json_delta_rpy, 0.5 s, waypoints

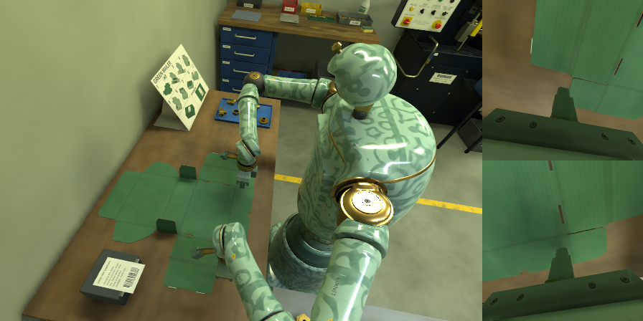R 378 -9 840, 2 0 -100, 1 -100 0, 0. L 376 313 838, 1 0 -100, 0 -100 0, 0. Base. Camera 345 560 1609, 6 -67 -74, -98 -16 7

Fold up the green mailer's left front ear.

{"right": {"position": {"x": -3.6, "y": -1.1, "z": -25.8}, "rotation": {"roll": -0.1, "pitch": 1.3, "yaw": -0.1}}, "left": {"position": {"x": -3.9, "y": 2.4, "z": -27.6}, "rotation": {"roll": -0.2, "pitch": 1.2, "yaw": 0.0}}}
